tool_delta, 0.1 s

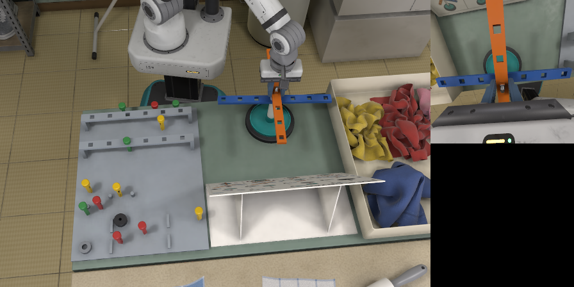R 190 1039 780, 0 100 0, -100 0 -3, 26. Camera 1208, 1 87 50, 100 -1 0

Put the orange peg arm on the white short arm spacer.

R500500500500500500512
